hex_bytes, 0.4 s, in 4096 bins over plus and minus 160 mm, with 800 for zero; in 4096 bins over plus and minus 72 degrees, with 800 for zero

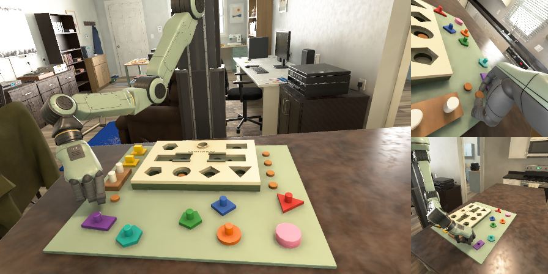R -312 403 529, 2 100 -2, 56 -3 -83, 8, tips 22 36 129, 24 73 131, 8 52 83, -13 50 73. Base. Camera 426, -3 41 91, 100 7 0

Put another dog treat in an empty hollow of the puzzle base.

A4270E622802801886F5B800800800800800800800800800800800800800800800
